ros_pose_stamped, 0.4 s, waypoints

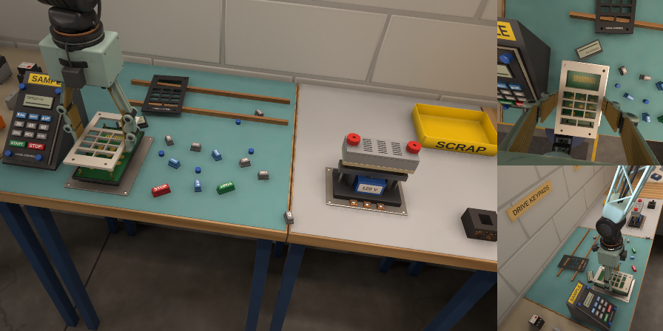R 601 -79 72, 0 0 -100, -1 -100 0, 104. Camera -35 -448 669, 71 5 -70, 13 -99 6
pose: {position: {x: 0.6008, y: -0.0793, z: 0.0721}, orientation: {x: 1.000, y: -0.003, z: -0.001, w: 0.000}}
gripper: {position: 0.1038}

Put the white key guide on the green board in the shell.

pose: {position: {x: 0.5992, y: -0.0793, z: 0.0623}, orientation: {x: 1.000, y: -0.003, z: -0.001, w: 0.000}}
gripper: {position: 0.0986}
